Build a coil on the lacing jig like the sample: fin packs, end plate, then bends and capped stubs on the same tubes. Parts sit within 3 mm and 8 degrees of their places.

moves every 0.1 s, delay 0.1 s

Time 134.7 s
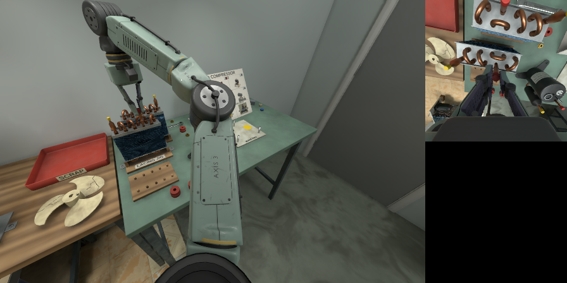C539 R431557367500600499574501567013e498536322 E491539

R500505500
R500506500
R500506500
R500506500
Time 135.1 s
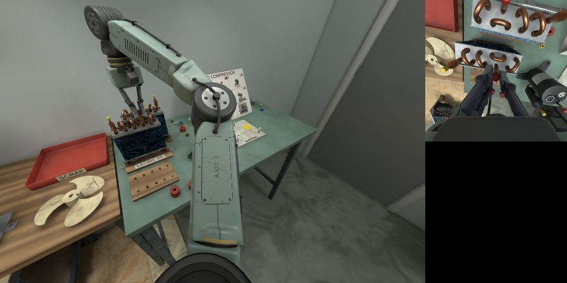C539 R431560367500600499574501567013e499537323 E491539

R500505500
R500504500
hold
hold
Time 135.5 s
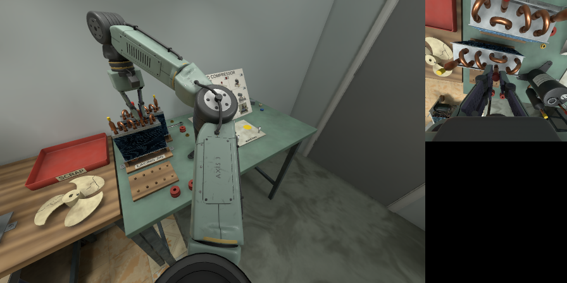C539 R431561367500600499574501567013e500538323 E491539

R500500500500500500509
hold
R500499500
R500497500
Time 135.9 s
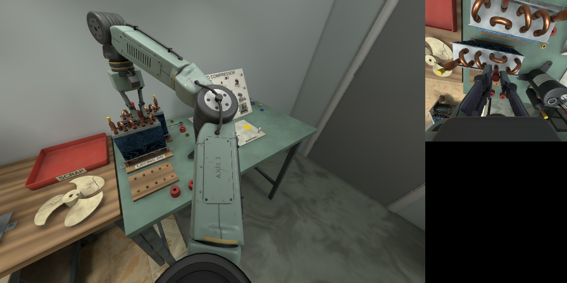C539 R431561367500600499574501567022e500538323 E491539

R500491500
R501485500500500500538
R509484500e502490495
R519488499e514490494
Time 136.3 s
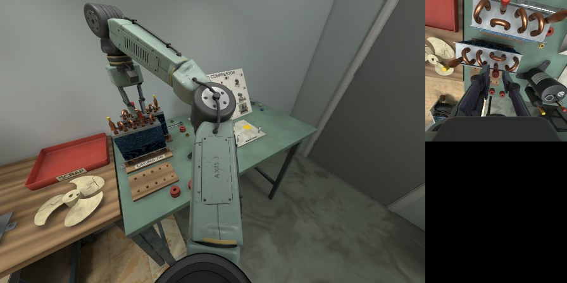C539 R432556367500600499574501567032e499536322 E491539

R534493499e530493494
R544496499e539497493
R551498499e544499492
R552498498499500500500e544500489
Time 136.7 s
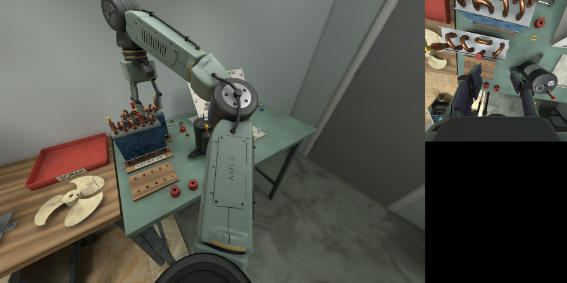C539 R449554366500600499574501567060e514534319 E491539

R548499498e539500488
R541500498e532500489
R529500499e522500491
R518500499
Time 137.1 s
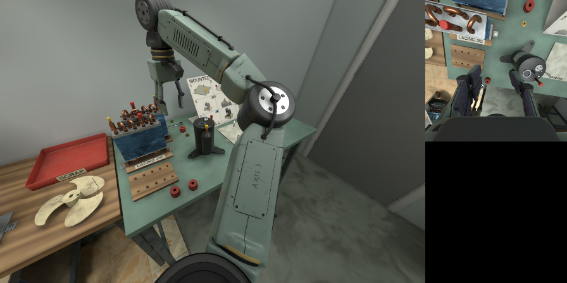C539 R466554365499600499574502567060e528534314 E491539

R508500500
hold
hold
hold
